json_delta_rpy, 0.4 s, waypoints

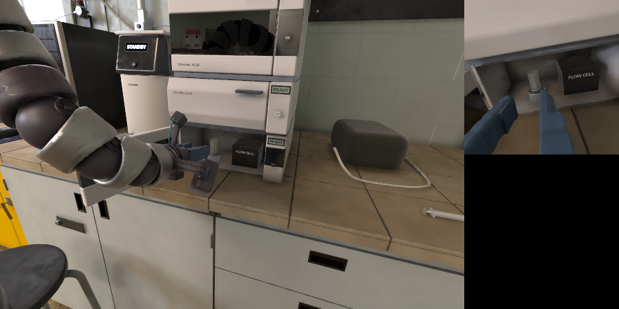R 524 -397 87, 69 -69 -23, -71 -71 0, 40. Camera -49 -191 312, 83 -43 -36, -45 -89 4

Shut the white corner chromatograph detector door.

{"arm": {"position": {"x": 2.4, "y": 18.7, "z": 14.1}, "rotation": {"roll": 3.4, "pitch": 2.7, "yaw": -2.6}, "grip": 0.00}}
